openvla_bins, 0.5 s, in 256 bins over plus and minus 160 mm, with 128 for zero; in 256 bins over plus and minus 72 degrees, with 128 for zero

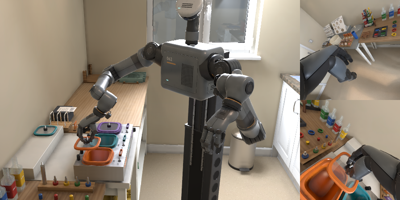R -301 193 1533, -2 93 36, -99 4 -15, 12, tips 16 34 122, 25 62 124, 6 62 124, -14 42 56. L 211 155 1058, -1 93 37, 72 -25 65, 36, tips 17 -20 124, 26 -73 124, 6 -73 124, -13 -40 67. Base. Camera 1767, 1 -93 -36

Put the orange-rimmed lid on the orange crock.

164 154 119 128 128 128 0 128 128 128 128 128 128 128 128 128 128 128 128 128 128 128 128 128 128 97 128 128 128 128 128 128 128 128 128 128 128 128 128 128 128
